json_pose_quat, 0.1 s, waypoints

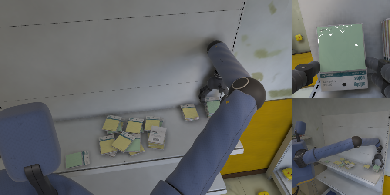R 1003 -310 68, -1 0 -100, -28 96 0, 82, tips 0 -47 177, 15 49 178, -15 66 178. Base. Camera -138 -337 1082, 69 27 -67, 35 -94 -1
{"arm": {"position": [1.003, -0.310, 0.068], "rotation": [0.004, 0.139, -0.990, -0.001], "gripper": 0.082, "thumb": [0.000, -0.047, 0.177], "index": [0.015, 0.049, 0.178], "middle": [-0.015, 0.066, 0.178]}, "base": [0.000, 0.000, 0.000]}

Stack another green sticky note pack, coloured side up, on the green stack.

{"arm": {"position": [1.004, -0.309, 0.054], "rotation": [0.002, 0.140, -0.990, 0.000], "gripper": 0.079, "thumb": [0.000, -0.045, 0.177], "index": [0.015, 0.046, 0.178], "middle": [-0.015, 0.067, 0.178]}, "base": [0.000, 0.000, -0.001]}
